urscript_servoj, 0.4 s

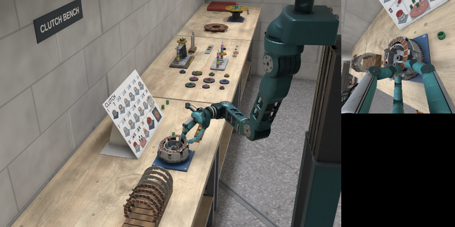R joints 61 12 77 94 -98 90, 440 -181 952, 64 49 -59, -47 -36 -81, 13, tips 0 -1 147, 19 11 153, -19 11 154. Torso joints 760. Base. Camera 274 1362 1905, 13 -87 -47, -99 -13 -2
servoj([1.0597, 0.2122, 1.3513, 1.6349, -1.7184, 1.5731])
rq_move(232)
set_thumb([0.000, -0.001, 0.147])
set_index([0.019, 0.011, 0.153])
set_middle([-0.019, 0.011, 0.154])
set_torso([0.760])
set_base([0.000, 0.000, 0.0000])

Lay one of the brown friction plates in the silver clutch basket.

servoj([1.0629, 0.2116, 1.3599, 1.6359, -1.7206, 1.5816])
rq_move(233)
set_thumb([0.000, -0.002, 0.147])
set_index([0.020, 0.011, 0.154])
set_middle([-0.020, 0.011, 0.154])
